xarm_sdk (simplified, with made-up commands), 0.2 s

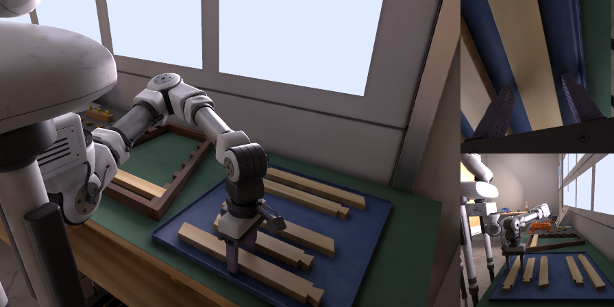R 424 -283 24, 0 0 -100, -100 5 0, 58. Base. Camera -41 -530 525, 77 46 -44, 52 -85 2
arm.set_servo_cartesian([424.5, -283.5, 23.5, -179.9, 0.0, -92.8])
arm.set_gripper_position(452)
base.move(0.0, 0.0, 0.0)

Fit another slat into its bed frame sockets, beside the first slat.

arm.set_servo_cartesian([424.6, -283.5, 21.0, -179.9, 0.0, -92.8])
